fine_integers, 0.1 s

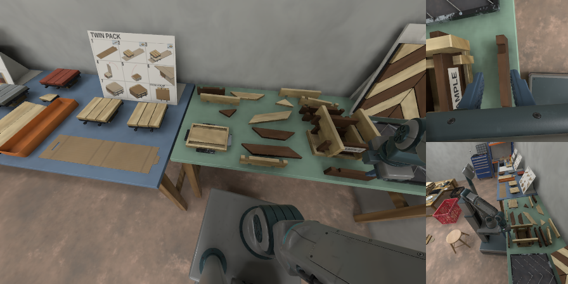R 305 -277 894, 23 -34 -91, -97 -9 -21, 36. Base. Camera -8 168 1320, 54 14 -83, 25 -97 0
30454,-27655,89363,21638,-20554,6325,3603,0,0,0

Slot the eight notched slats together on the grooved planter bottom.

29970,-28190,88658,21639,-20553,6321,3603,-2,0,5
